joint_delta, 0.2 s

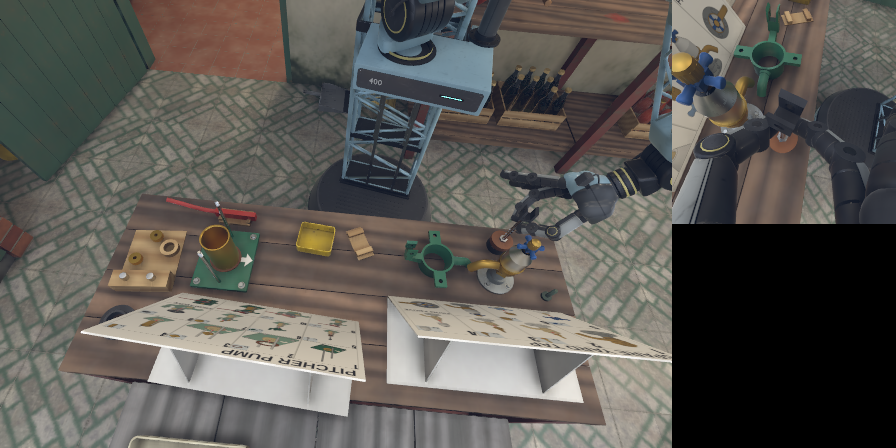R joints -45 44 20 107 133 -75 75, 446 372 132, 25 -66 -71, -94 -35 -1, 8, tips 0 -16 176, 30 121 161, 0 15 178, -30 125 157. Torso joints 531. Base. Camera 964 27 780, -50 -10 -86, -27 96 5

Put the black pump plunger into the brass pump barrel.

R500500500500500500500492t500511496i500502498m500486494r500497503 B500500500
